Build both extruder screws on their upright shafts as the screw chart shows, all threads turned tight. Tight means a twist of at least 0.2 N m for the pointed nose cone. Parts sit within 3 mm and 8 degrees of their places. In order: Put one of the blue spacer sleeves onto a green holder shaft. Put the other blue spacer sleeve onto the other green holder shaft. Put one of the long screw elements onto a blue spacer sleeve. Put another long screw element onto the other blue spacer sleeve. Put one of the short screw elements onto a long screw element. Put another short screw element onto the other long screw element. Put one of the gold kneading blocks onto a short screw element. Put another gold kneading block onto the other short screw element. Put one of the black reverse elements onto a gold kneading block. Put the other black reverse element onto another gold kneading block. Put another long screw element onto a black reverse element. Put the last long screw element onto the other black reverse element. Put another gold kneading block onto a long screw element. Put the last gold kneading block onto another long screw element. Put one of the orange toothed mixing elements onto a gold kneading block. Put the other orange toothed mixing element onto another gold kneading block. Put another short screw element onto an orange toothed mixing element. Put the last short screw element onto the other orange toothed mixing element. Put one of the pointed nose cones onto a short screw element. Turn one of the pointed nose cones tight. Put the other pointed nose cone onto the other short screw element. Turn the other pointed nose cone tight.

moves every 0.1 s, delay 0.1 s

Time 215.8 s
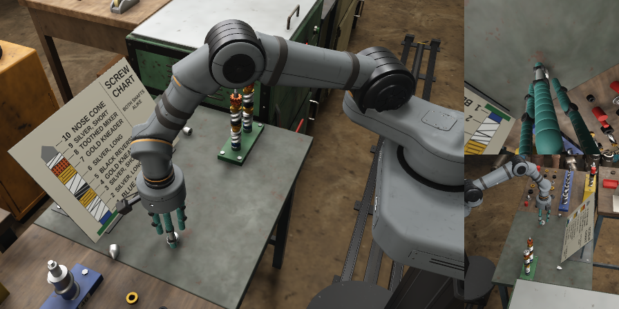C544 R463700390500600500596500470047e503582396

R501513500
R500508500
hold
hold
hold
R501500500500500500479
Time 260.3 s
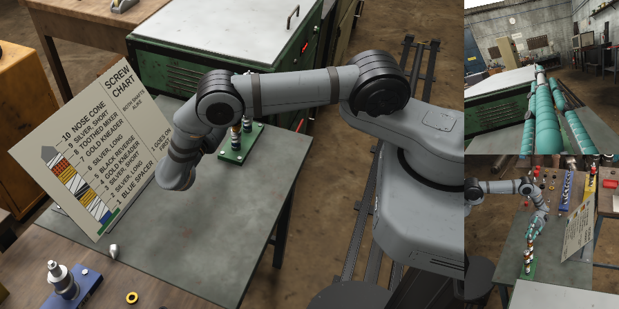C544 R504645468547477585570452447031e496611405

hold
R501501499
R501501498
R500501498
R499501498
R498502498
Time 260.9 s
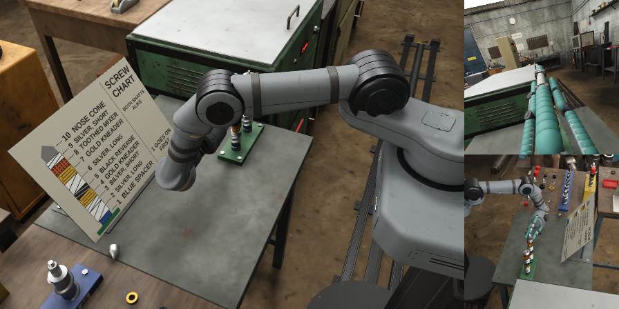C544 R504645467548477585570452447032e496611404

R498501498
R497501498
R496501498
R496502499
R495502499
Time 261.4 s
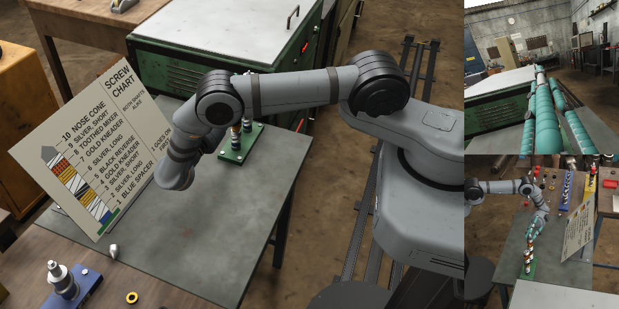C544 R503645467548477584570452447032e495611405

R495501499
R496501500
R497502500500500501500
R498502500
R499502500500501500500
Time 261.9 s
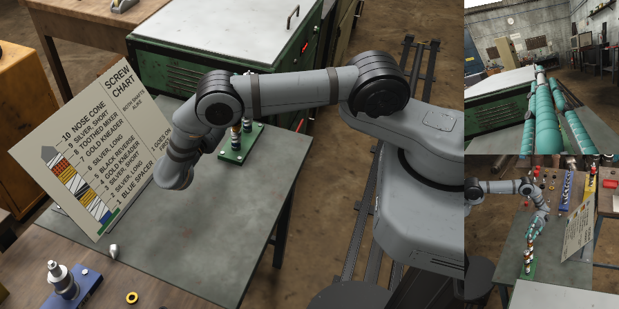C544 R503645468549477584569452446032e495611405

R500501500
R501502500
R502501500
hold
hold
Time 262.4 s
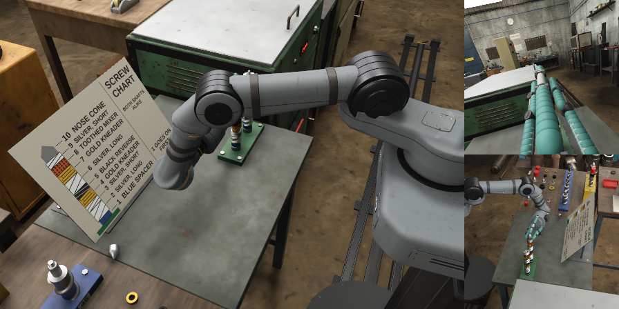C544 R504645467549477584569452446031e495611405

hold
R502502501
R502502502
R503501503
hold
R504501503
R505502503
R507501503
